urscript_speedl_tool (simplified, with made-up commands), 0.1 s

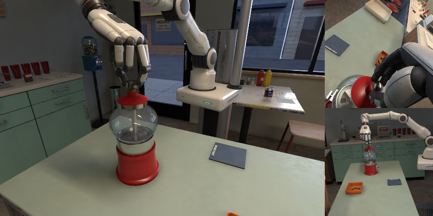R -96 121 514, 0 100 1, 89 0 -46, 21, tips 21 46 175, 34 87 177, 8 88 177, -14 57 86, -30 57 78. Base. Camera 450, 0 38 93, 100 1 0

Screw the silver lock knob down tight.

speedl(in_tool([0.004, 0.000, -0.002, 0.00, 0.02, 1.44]), a=5)
rq_move(244)
set_thumb([-0.005, -0.024, 0.016])
set_index([0.004, 0.019, 0.006])
set_middle([0.000, 0.000, 0.000])
set_ring([-0.004, 0.001, -0.013])
set_little([0.000, 0.003, -0.012])
set_base([0.000, 0.000, 0.00])
